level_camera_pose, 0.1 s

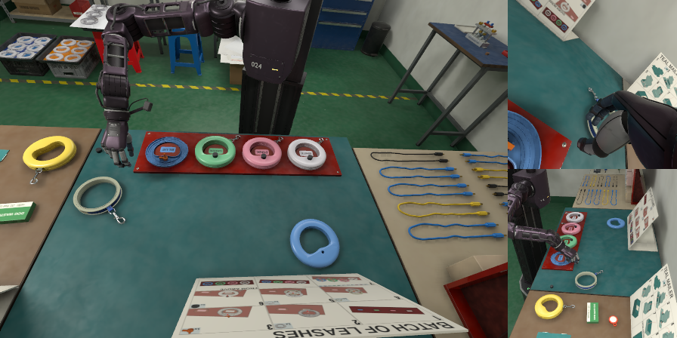R -322 574 481, 2 100 -2, -2 -2 -100, 28, tips 13 19 105, 20 60 105, 5 60 105, -8 34 55, -18 33 50. Base. Camera 648, 8 77 63, 100 -10 0
R419644370502600498498498400028t500500500i500500500m500500500r500500500l500500500 B500500500

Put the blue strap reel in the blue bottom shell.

R410645364501600499482499402029t500499500m500501500
